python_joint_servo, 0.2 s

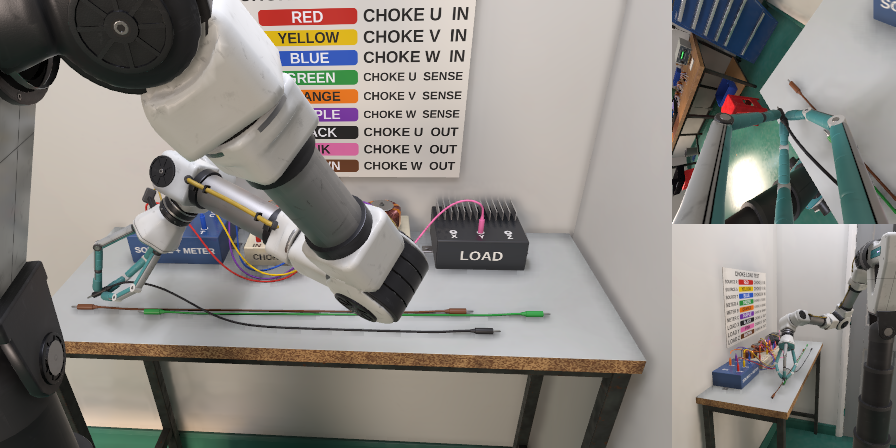R joints 12 33 -41 118 63 -66 137, 408 33 69, 1 72 -69, -1 -69 -72, 6, tips 0 -12 198, 7 4 199, -7 4 199. Torso joints 542. Base. Camera -383 -293 616, 86 -10 -50, -14 -99 -3
arm.servo_j([0.202, 0.582, -0.719, 2.054, 1.102, -1.157, 2.384])
arm.gripper.move(0.006)
arm.move_thumb(0.000, -0.012, 0.198)
arm.move_index(0.007, 0.004, 0.199)
arm.move_middle(-0.007, 0.004, 0.199)
torso.move(0.542)
base.move(0.000, 0.000, 0.000)

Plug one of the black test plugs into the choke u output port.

arm.servo_j([0.364, 0.622, -0.746, 2.063, 1.203, -1.357, 2.353])
arm.gripper.move(0.000)
arm.move_thumb(0.000, -0.002, 0.195)
arm.move_index(-0.007, -0.004, 0.192)
arm.move_middle(0.008, -0.004, 0.193)
